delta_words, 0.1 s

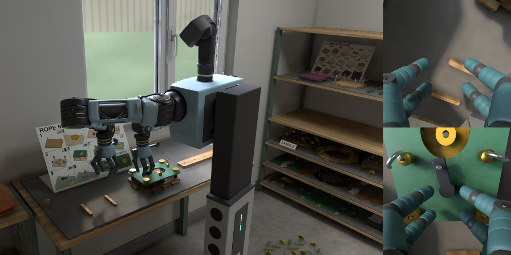R -191 735 1413, 4 100 4, 65 1 -76, 31, tips 19 -24 131, 19 24 131, -19 24 131, -19 -24 131. L -341 696 1310, 0 100 1, 93 0 -37, 41, tips 19 29 131, 19 -29 131, -19 -29 131, -19 29 131. Base. Camera 820, 1 34 94, 100 -4 0

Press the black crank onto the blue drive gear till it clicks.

R down 5 tipaway 0 open 1t500500499i500500500m500501500r500500500 L right 0 tipaway 0 close 1t500500500i500500500m500501500r500500500 B500500500
